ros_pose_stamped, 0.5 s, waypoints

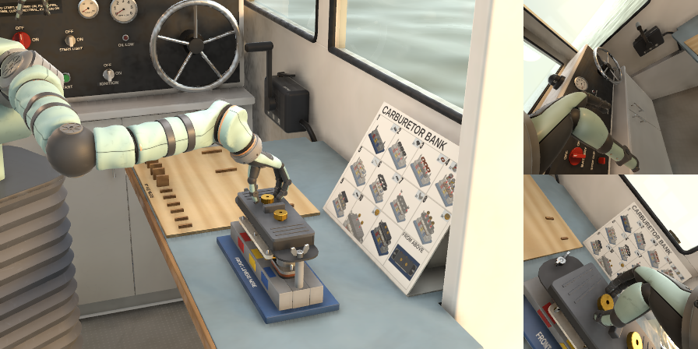R 256 -658 161, 0 0 -100, 93 -38 0, 34, tips 13 16 105, 18 63 105, 4 63 106. L 440 369 383, 0 0 -100, -100 0 0, 81, tips 13 10 103, 18 -89 104, 3 -89 105. Base. Camera -817 -1516 786, 72 58 -39, 63 -78 0
right_pose: {position: {x: 0.2559, y: -0.6577, z: 0.1612}, orientation: {x: 0.830, y: 0.558, z: 0.000, w: 0.002}}
right_gripper: {position: 0.0342}
right_thumb: {thumb_x: 0.0127, thumb_y: 0.0158, thumb_z: 0.1047}
right_index: {index_x: 0.0175, index_y: 0.0626, index_z: 0.1052}
right_middle: {middle_x: 0.0037, middle_y: 0.0626, middle_z: 0.1055}
left_pose: {position: {x: 0.4402, y: 0.3687, z: 0.3827}, orientation: {x: -0.707, y: 0.707, z: 0.000, w: 0.002}}
left_gripper: {position: 0.0806}
left_thumb: {thumb_x: 0.0127, thumb_y: 0.0103, thumb_z: 0.1033}
left_index: {index_x: 0.0178, index_y: -0.0890, index_z: 0.1043}
left_middle: {middle_x: 0.0035, middle_y: -0.0895, middle_z: 0.1053}
base: {forward: 0.0000, left: 0.0000, turn_left: 0.000}

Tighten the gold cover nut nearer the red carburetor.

right_pose: {position: {x: 0.2545, y: -0.6585, z: 0.1601}, orientation: {x: 0.830, y: 0.557, z: 0.000, w: 0.002}}
right_gripper: {position: 0.0244}
right_thumb: {thumb_x: 0.0127, thumb_y: 0.0210, thumb_z: 0.1047}
right_index: {index_x: 0.0175, index_y: 0.0576, index_z: 0.1052}
right_middle: {middle_x: 0.0037, middle_y: 0.0568, middle_z: 0.1055}
left_pose: {position: {x: 0.4398, y: 0.3688, z: 0.3829}, orientation: {x: -0.707, y: 0.707, z: 0.000, w: 0.002}}
base: {forward: -0.0001, left: 0.0000, turn_left: 0.000}
